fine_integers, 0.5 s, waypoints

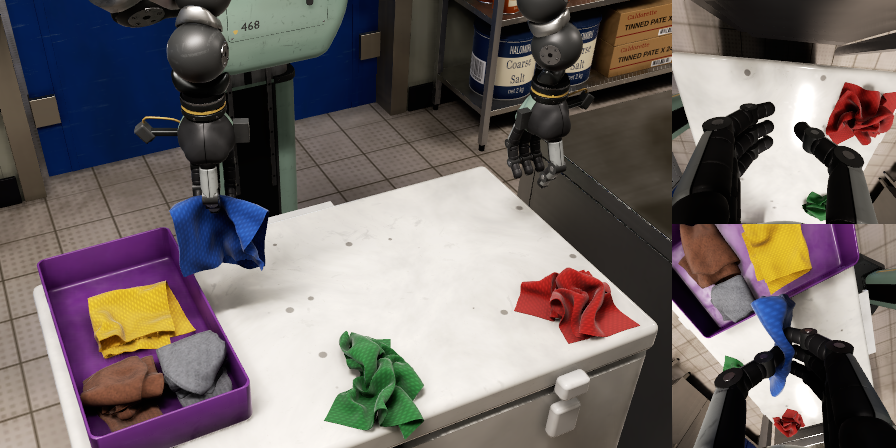R 530 -265 1082, -1 0 -100, -93 36 1, 2, tips 0 -7 142, 23 8 145, 0 13 146, -23 10 145. L 562 290 991, -1 1 -100, 100 -1 -1, 23, tips 0 21 145, 23 -19 146, 0 -19 146, -23 -20 147. Base. Camera 1491 -527 1780, -72 34 -60, 43 90 0
53038,-26521,108239,17687,-25838,-157,232,0,-719,14212,2303,797,14514,0,1283,14636,-2303,980,14502,56169,29020,99137,-22230,-22019,-74,2276,0,2098,14516,2303,-1916,14640,0,-1948,14649,-2303,-1952,14662,0,0,0

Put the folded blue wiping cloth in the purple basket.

54556,-39249,106481,21850,-22442,-80,0,0,-335,14025,2303,781,14436,0,685,14438,-2303,904,14518,56146,28961,99170,-22232,-22020,-82,2318,0,2078,14543,2303,-1992,14627,0,-1960,14644,-2303,-2030,14650,12,-1,-1
